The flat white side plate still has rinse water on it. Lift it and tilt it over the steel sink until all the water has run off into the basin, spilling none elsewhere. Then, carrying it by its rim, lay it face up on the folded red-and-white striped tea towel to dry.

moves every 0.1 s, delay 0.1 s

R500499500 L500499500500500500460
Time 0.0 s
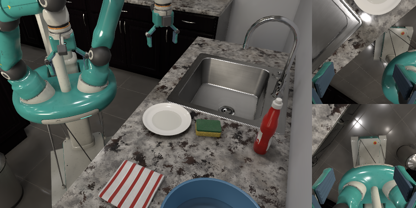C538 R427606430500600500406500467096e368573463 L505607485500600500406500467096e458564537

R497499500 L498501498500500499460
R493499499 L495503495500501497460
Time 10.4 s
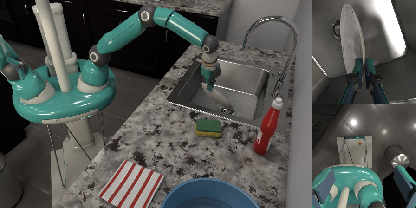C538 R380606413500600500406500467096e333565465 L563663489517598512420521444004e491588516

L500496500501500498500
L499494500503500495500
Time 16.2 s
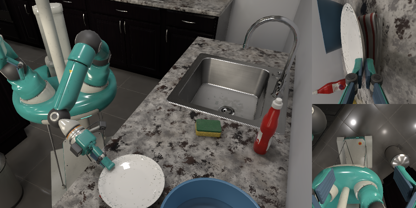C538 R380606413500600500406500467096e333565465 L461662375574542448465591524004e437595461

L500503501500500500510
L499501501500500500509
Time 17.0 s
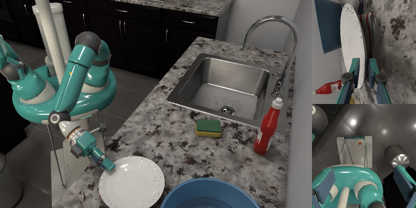C538 R380606413500600500406500467096e333565465 L461663375574542448465591524015e437596460

hold
hold
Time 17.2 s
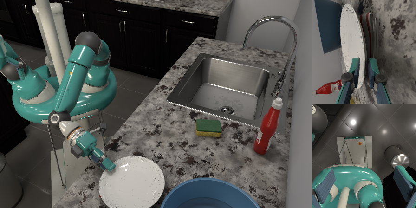C538 R380606413500600500406500467096e333565465 L461663375574542448465591524015e437596460

L500499501
hold
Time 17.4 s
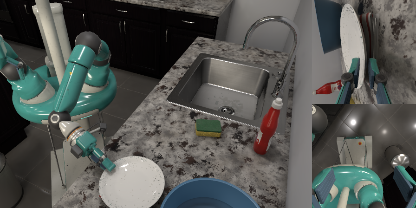C538 R380606413500600500406500467096e333565465 L461663375574542448465591524015e437596460

hold
L499499500
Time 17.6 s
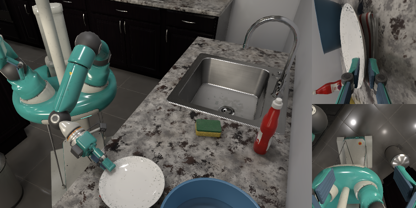C538 R380606413500600500406500467096e333565465 L461663375574542448465591524015e437596460

hold
L499498501
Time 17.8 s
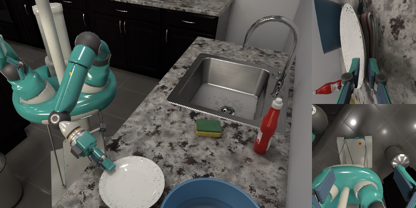C538 R380606413500600500406500467096e333565465 L461663375574542448465591524015e437596460

L497496503
L492494506500500500505
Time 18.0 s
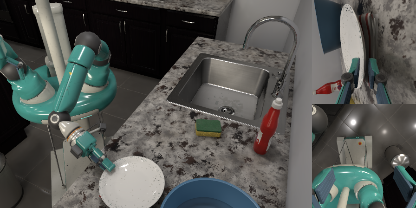C538 R380606413500600500406500467096e333565465 L461663375574542448465591524015e437596461

L485489511
L479484515500500500540
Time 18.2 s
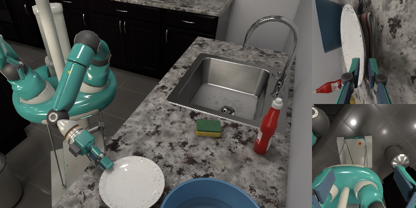C538 R380606413500600500406500467096e333565465 L458661377574542448465591524016e435594462

L475479518500500500540
L473476519500500500540
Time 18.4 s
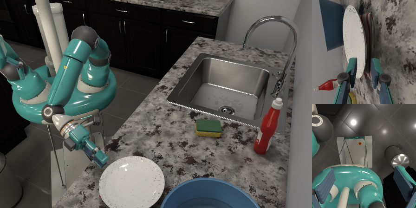C538 R380606413500600500406500467096e333565465 L452657381574542448465591524037e433590465

L476475518500500500540
L480477515500500500540
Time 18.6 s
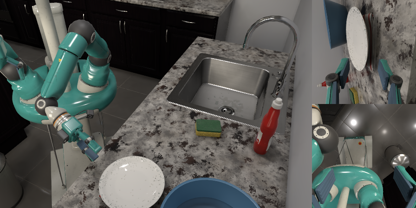C538 R380606413500600500406500467096e333565465 L447652385574542448465591524065e430586468

L486483511
L491489506
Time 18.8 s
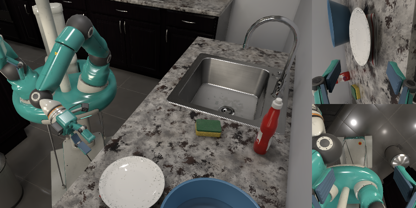C538 R380606413500600500406500467096e333565465 L444648387574542448465591524091e429583471

L496494503
hold
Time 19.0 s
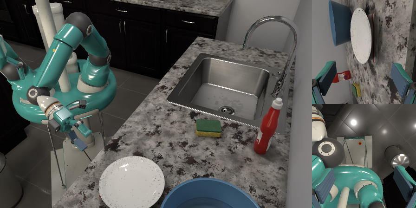C538 R380606413500600500406500467096e333565465 L443647388574542448465591524091e428582471

hold
L500499500
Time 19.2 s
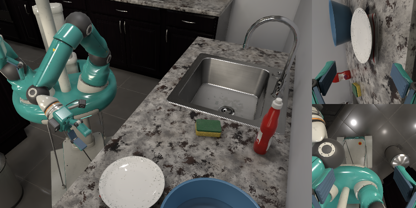C538 R380606413500600500406500467096e333565465 L443647388574542448465591524091e428582471

hold
hold
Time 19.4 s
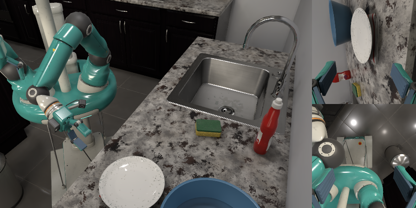C538 R380606413500600500406500467096e333565465 L443647388574542448465591524091e428582471

hold
hold
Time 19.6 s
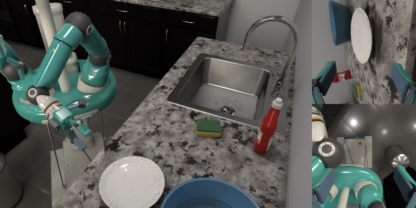C538 R380606413500600500406500467096e333565465 L443647388574542448465591524091e428582471

hold
hold
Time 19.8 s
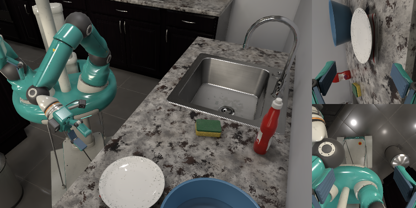C538 R380606413500600500406500467096e333565465 L443647388574542448465591524091e428582471

hold
hold
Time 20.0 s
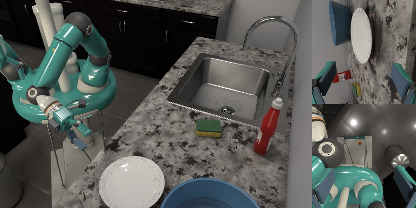C538 R380606413500600500406500467096e333565465 L443647388574542448465591524091e428582471

hold
hold
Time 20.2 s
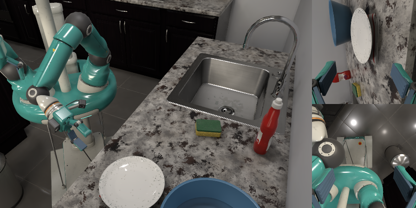C538 R380606413500600500406500467096e333565465 L443647388574542448465591524091e428582471

hold
hold
